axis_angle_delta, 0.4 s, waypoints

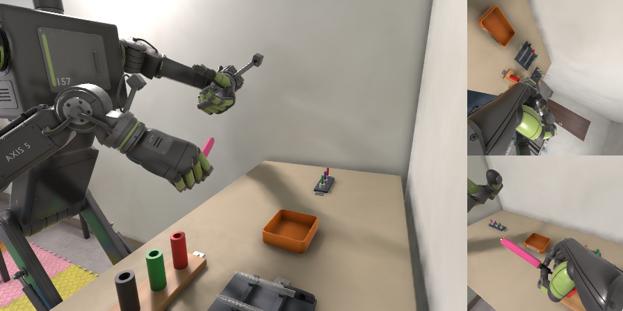R 480 -55 905, -8 55 -83, 99 14 -1, 1, tips 18 34 106, 19 55 108, 7 45 63, -10 42 56, -22 42 51. L 463 25 1089, -5 -93 37, -54 34 77, 29, tips 15 -16 124, 15 -77 125, 6 -44 74, -10 -40 66, -22 -39 60. Base. Camera 786 -435 1087, -47 84 -27, 88 48 -4

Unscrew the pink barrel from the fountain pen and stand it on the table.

right position: -0.1 -0.1 0.0; rotation: -0.48 -0.64 0.60 0.4; gripper: 0.0; thumb: 0.1 0.4 -0.3; index: 0.1 -0.6 -0.3; middle: 0.0 -0.1 0.0; ring: -0.1 0.0 0.0; little: 0.0 0.0 0.0
left position: -1.0 1.8 -5.0; rotation: 0.92 -0.39 -0.03 32.2; gripper: 2.9; thumb: 0.0 0.0 0.0; index: 0.1 0.0 0.0; middle: -0.1 0.0 0.0; ring: 0.0 0.0 0.0; little: 0.1 0.0 0.0
base: 0.0 0.1 0.0
